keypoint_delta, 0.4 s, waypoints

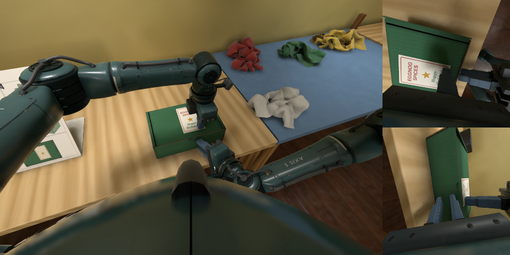R 35 476 294, -48 40 78, -22 -92 33, 18. L 31 435 351, -1 100 -1, 30 0 -95, 0. Base. Head 0 52. Camera 526, 0 79 62, 100 0 0

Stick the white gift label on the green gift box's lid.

R544450487511547483488452518 L491422530518499446484499554 B500500500 E500499
